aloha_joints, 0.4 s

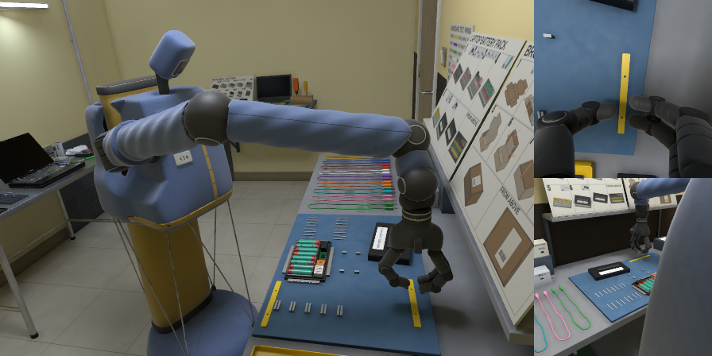R joints 108 10 -124 57 -73 31 111, 1002 -106 857, 0 0 -100, 90 43 0, 17, tips 0 -20 159, 15 19 160, -15 19 161. Torso joints 527. Base. Camera 1243 -867 1454, -61 71 -36, 78 62 -10
[1.889, 0.172, -2.163, 0.988, -1.283, 0.547, 1.935, 0.11, 0.000, -0.020, 0.159, 0.015, 0.019, 0.160, -0.015, 0.019, 0.161, 0.527, 0.000, 0.000, 0.000]

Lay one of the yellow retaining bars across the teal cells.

[1.883, 0.173, -2.160, 0.988, -1.271, 0.535, 1.949, 0.11, 0.000, -0.020, 0.158, 0.015, 0.019, 0.160, -0.015, 0.019, 0.161, 0.526, 0.000, 0.000, 0.000]
